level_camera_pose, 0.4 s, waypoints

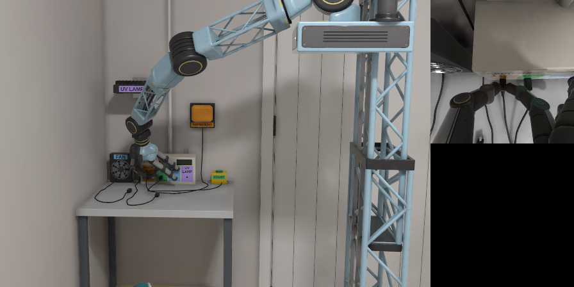R -290 484 2232, 4 87 49, 99 2 -11, 8, tips 0 -15 175, 30 126 155, 0 16 178, -30 126 156. Base. Camera 534, 0 15 99, 100 0 0
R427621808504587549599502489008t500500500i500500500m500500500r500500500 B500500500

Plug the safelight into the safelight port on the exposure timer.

R428621808504587549599501489006t500499500r500501500 B500500501
